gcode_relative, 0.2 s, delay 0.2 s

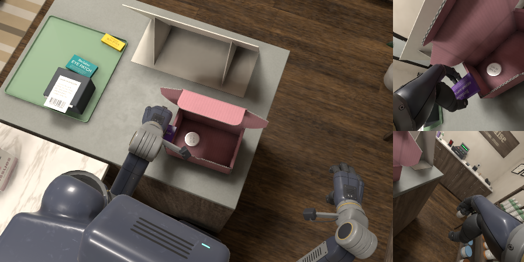R 454 -290 1031, 24 6 -97, 94 24 24, 60, tips 15 9 124, 21 84 125, 4 84 125, -12 85 122, -27 87 109. L 387 228 999, -3 21 -98, -99 -14 0, 47, tips 15 -13 124, 24 -75 125, 6 -76 125, -10 -42 56, -22 -42 51. Base. Camera 80 -52 2096, 30 15 -94, 46 -89 0

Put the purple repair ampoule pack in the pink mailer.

T2 G91 G1 X8.6 Y-46.3 Z-1.9 A0.0 B0.0 C0.0 S32.2
